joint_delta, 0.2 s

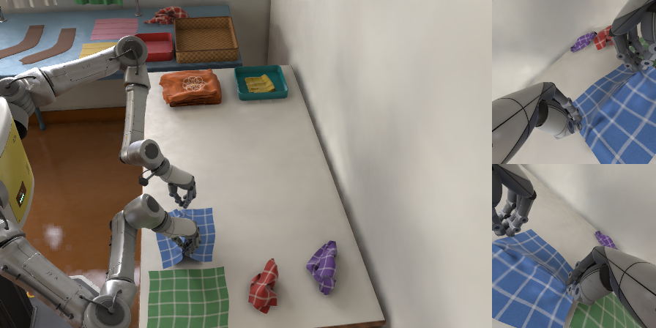R joints 53 48 -75 127 25 -84 86, 566 -101 53, -1 0 -100, 100 10 -1, 0, tips 18 46 133, 26 57 135, 6 56 135, -11 52 132. L joints 88 49 -115 126 26 -62 115, 567 81 53, -1 0 -100, -99 15 1, 0, tips 18 -46 134, 25 -58 136, 6 -55 135, -12 -55 132. Torso joints 677. Base. Camera 588 -1083 1288, 12 73 -68, 99 -14 2

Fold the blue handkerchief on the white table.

R500500500500500499500500t502517493i497489495m500494497r500500500 L501500500501501499500500t500501499i500500499m500497500r500497501 B500500500
